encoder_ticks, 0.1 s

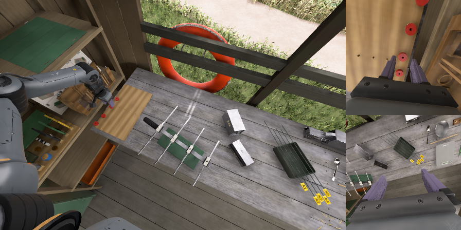R joints 137 12 130 63 68 62 26, 538 -525 488, 1 1 -100, -10 -99 -1, 94. L joints 85 63 -122 69 -56 6 100, 459 581 59, 0 7 -100, -1 100 7, 41. Torso joints 587. Base. Camera 217 25 799, 40 18 -90, 40 -91 0
3603,2184,3530,2764,2822,2751,2339,94,3017,2761,661,2833,1416,2116,3191,41,587,0,0,2048

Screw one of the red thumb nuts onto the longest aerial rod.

3603,2184,3531,2764,2822,2750,2339,94,3008,2754,663,2824,1420,2120,3195,41,587,0,0,2048
